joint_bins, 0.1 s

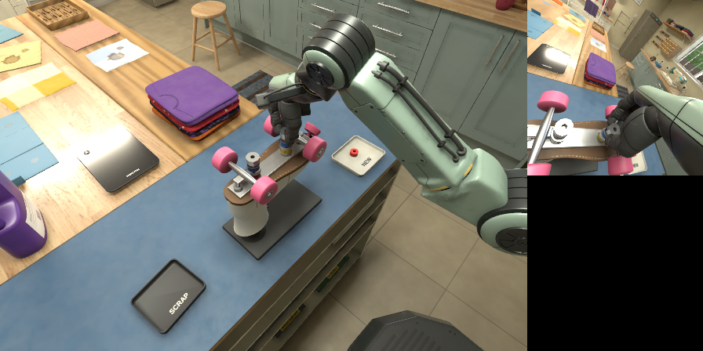R joints -22 16 112 -27 -101 36, 604 131 264, -1 0 -100, 90 -44 -1, 16, tips 20 38 148, 31 73 150, 8 73 149, -13 49 72. Torso joints 840. Camera 269 484 704, 49 -42 -76, -68 -74 -3

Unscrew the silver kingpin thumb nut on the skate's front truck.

136 125 132 149 137 97 2 128 125 129 128 129 128 128 130 128 128 128 127 128
